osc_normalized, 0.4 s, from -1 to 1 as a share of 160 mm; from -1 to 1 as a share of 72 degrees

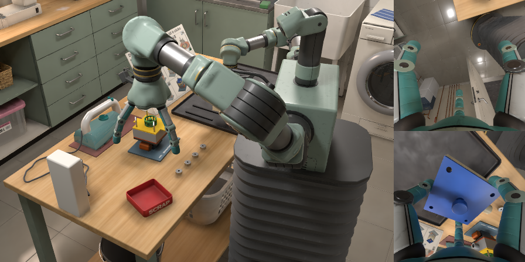R 329 -433 112, 0 0 -100, 16 99 0, 108, tips 0 -57 147, 58 32 147, -55 30 147. L 346 354 477, 0 0 -100, 0 -100 0, 142, tips 0 82 147, 71 -41 147, -71 -41 147. Base. Camera 12 1121 1060, 23 -79 -57, -96 -28 0

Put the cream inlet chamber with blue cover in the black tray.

[-0.071, -0.067, -0.334, 0.000, 0.000, 0.000, -0.31, 0.000, -0.006, 0.000, -0.007, -0.003, 0.000, 0.007, 0.001, 0.000, 0.002, 0.000, -0.001, 0.000, 0.000, 0.000, -1.00, 0.000, 0.000, 0.000, 0.000, 0.000, 0.000, 0.000, 0.000, 0.000, 0.000, 0.000, 0.000]
